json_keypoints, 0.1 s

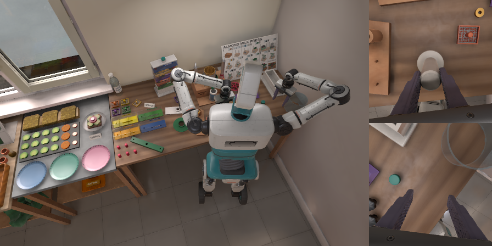R 383 -350 129, 0 0 -100, -75 -66 0, 70. L 305 55 124, 0 0 -100, 32 -95 0, 38. Base. Camera -613 224 1391, 54 6 -84, 3 -100 -5
{"right": {"points": [382.6, -349.5, 248.9, 416.5, -319.9, 128.9, 349.1, -379.2, 128.9]}, "left": {"points": [305.5, 55.2, 244.2, 314.6, 27.8, 124.2, 296.1, 82.5, 124.2]}, "base": [0.0, 0.0, 0.000]}

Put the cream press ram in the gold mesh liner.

{"right": {"points": [382.4, -349.5, 249.0, 416.4, -319.8, 129.1, 349.0, -379.1, 128.9]}, "left": {"points": [321.2, 67.1, 283.2, 329.7, 42.5, 163.3, 312.4, 91.3, 163.2]}, "base": [-0.2, 0.0, 0.000]}
